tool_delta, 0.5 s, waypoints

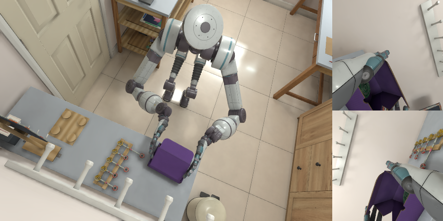R 163 1139 288, 58 -25 -77, -79 7 -61, 32, tips 72 128 92, 38 177 119, 2 184 131. L 223 1121 239, -99 -15 -4, -3 -5 100, 33, tips 73 -128 92, 37 -177 120, 2 -186 130. Base. Camera 1285, 11 91 40, 99 -12 0

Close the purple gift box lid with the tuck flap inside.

R517441451521482506501t500500500i500500500m503504496 L536492499489472498502t501500500i500501501m503497497 B500500500
